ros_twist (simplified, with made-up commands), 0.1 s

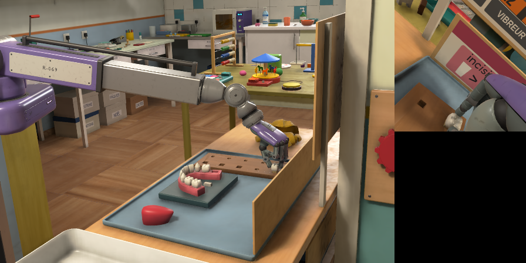R 891 -94 43, 0 0 -100, 93 -38 0, 4, tips 15 31 122, 16 63 122, 6 36 87, -8 31 78, -18 32 70. Base. Camera 786 -1348 539, -9 95 -30, 100 8 -5

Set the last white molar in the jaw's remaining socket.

twist: {linear: {x: -0.002, y: -0.002, z: -0.004}, angular: {x: 0.00, y: 0.00, z: 0.00}}
gripper: {position: 0.000}
thumb: {thumb_x: 0.011, thumb_y: 0.019, thumb_z: -0.008}
index: {index_x: -0.004, index_y: -0.010, index_z: -0.002}
middle: {middle_x: 0.000, middle_y: 0.000, middle_z: 0.000}
ring: {ring_x: 0.000, ring_y: 0.000, ring_z: 0.000}
little: {little_x: 0.000, little_y: 0.000, little_z: 0.000}
cmd_vel: {linear: {x: 0.000, y: 0.000}, angular: {z: 0.00}}
